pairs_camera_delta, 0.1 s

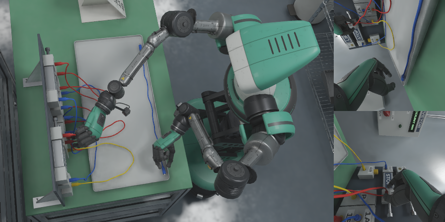R -311 101 1438, -86 46 24, 22 74 -64, 8, tips 15 30 124, 15 64 125, 7 43 74, -10 41 66, -22 40 58. L -10 202 1582, 7 98 20, 97 -11 22, 8, tips 15 -30 124, 15 -63 126, 6 -44 74, -10 -40 66, -21 -39 59. Base. Camera 1592, 13 -36 -93

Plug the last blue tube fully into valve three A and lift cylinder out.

R: position x=+16 y=-9 z=-1 rotation rx=-0.1 ry=+0.6 rz=+0.8 grip=+1 thumb thumb_x=+0 thumb_y=-1 thumb_z=+0 index index_x=+0 index_y=+0 index_z=+0 middle middle_x=+0 middle_y=+0 middle_z=+0 ring ring_x=+0 ring_y=-1 ring_z=+1 little little_x=+0 little_y=+0 little_z=+0 | L: grip=+1 thumb thumb_x=+0 thumb_y=+0 thumb_z=+0 index index_x=-1 index_y=+0 index_z=+0 middle middle_x=+0 middle_y=+0 middle_z=-1 ring ring_x=+0 ring_y=+0 ring_z=+0 little little_x=+0 little_y=+0 little_z=+0 | base forward=+0 left=+0 turn_left=+0.0
